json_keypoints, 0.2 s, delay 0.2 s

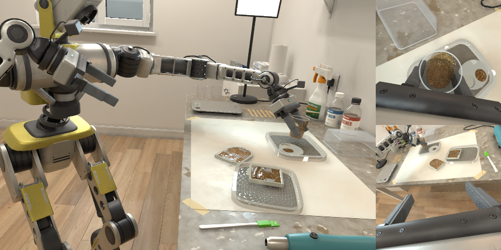R 354 -20 217, 35 78 -52, 87 -48 -13, 110. L 559 581 48, 70 3 -71, 3 -100 0, 52. Camera 948 -367 381, -66 67 -34, 70 71 6
{"right": {"points": [312.0, -113.2, 279.7, 297.6, 11.2, 225.3, 410.3, -51.2, 208.0]}, "left": {"points": [474.6, 577.8, 133.3, 560.4, 545.0, 48.0, 557.9, 617.2, 48.3]}}

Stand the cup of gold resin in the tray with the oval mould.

{"right": {"points": [311.9, -113.4, 279.7, 297.6, 11.0, 225.4, 410.3, -51.5, 208.1]}, "left": {"points": [474.2, 577.8, 118.5, 560.7, 532.6, 33.2, 556.6, 630.7, 33.5]}}
